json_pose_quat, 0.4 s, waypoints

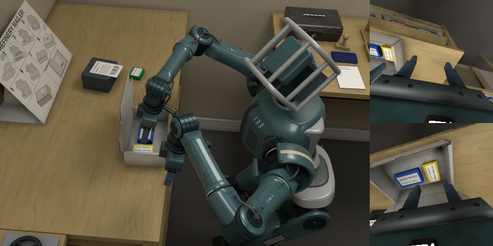R 486 45 963, 21 0 -98, 4 100 1, 56. L 394 237 1007, 20 -1 -98, 0 100 -1, 70. Base. Camera 340 1042 2050, 1 -70 -72, -100 -5 3
{"right": {"position": [0.486, 0.045, 0.963], "rotation": [0.106, 0.020, 0.994, 0.002], "gripper": 0.056}, "left": {"position": [0.394, 0.237, 1.007], "rotation": [0.099, 0.001, 0.995, -0.004], "gripper": 0.070}, "base": [0.000, 0.000, 0.000]}

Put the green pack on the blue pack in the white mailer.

{"right": {"position": [0.476, 0.008, 0.986], "rotation": [0.110, 0.163, 0.980, 0.031]}, "left": {"position": [0.394, 0.236, 1.007]}}
